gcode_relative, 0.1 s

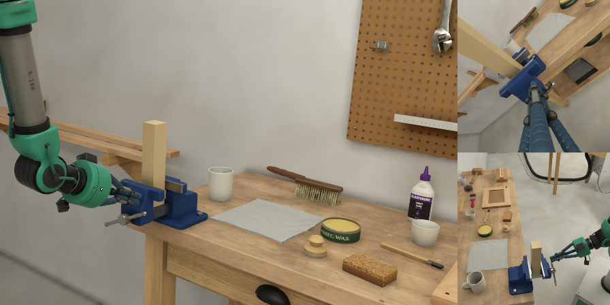R 522 -397 110, 64 -64 -42, -70 -71 0, 2. Camera -767 -399 562, 95 -17 -24, -16 -99 6

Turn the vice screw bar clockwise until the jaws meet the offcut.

G91 G1 X-3.3 Y-3.6 Z-3.1 A0.0 B0.0 C0.0 S0.0
